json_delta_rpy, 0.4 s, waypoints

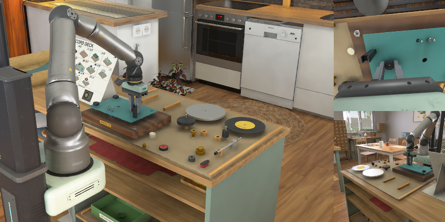R 515 162 87, 0 0 -100, -1 100 0, 25. Base. Camera -681 -1052 784, 70 60 -38, 66 -75 1

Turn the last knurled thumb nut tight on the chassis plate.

{"arm": {"position": {"x": 0.5, "y": -0.8, "z": 0.3}, "rotation": {"roll": -0.3, "pitch": -0.2, "yaw": 0.0}, "grip": 0.33}, "base": {"forward": 0.0, "left": 0.6, "turn_left": 0.0}}
